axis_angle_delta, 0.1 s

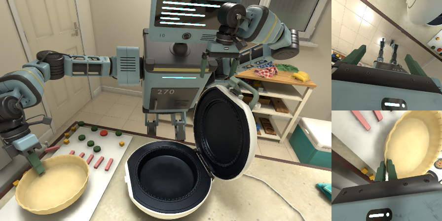R 549 -527 65, 24 28 -93, 60 71 37, 8. L 352 100 311, 0 0 -100, 0 -100 0, 110. Base. Camera 990 -218 571, -82 16 -55, 15 99 7

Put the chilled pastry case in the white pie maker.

right position: 0.0 2.0 4.0; rotation: 0.80 -0.59 0.00 0.3; gripper: 0.8
left position: 0.0 0.0 0.0
